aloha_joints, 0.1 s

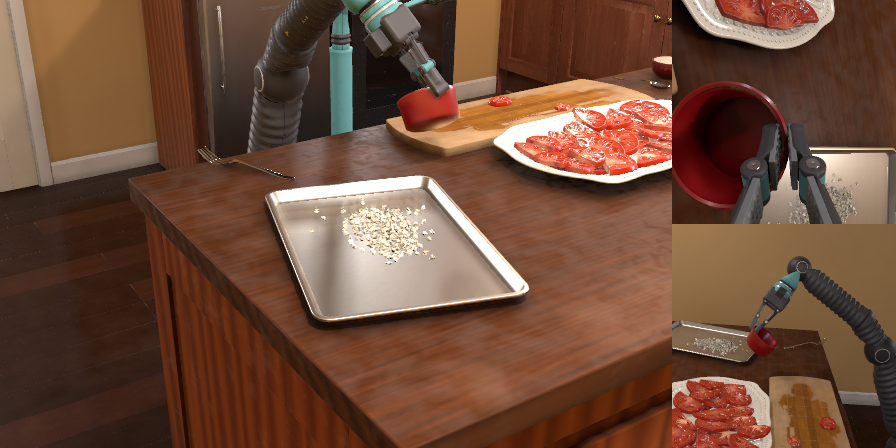R joints -40 16 40 24 90 94, 436 435 1061, 13 64 -76, 70 48 53, 6. Torso joints 140. Camera 1744 610 1446, -87 -23 -43, -25 97 -1
[-0.690, 0.275, 0.706, 0.425, 1.569, 1.649, 0.06, 0.140]

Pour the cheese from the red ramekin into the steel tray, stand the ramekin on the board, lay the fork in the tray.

[-0.747, 0.260, 0.717, 0.371, 1.639, 1.840, 0.00, 0.141]
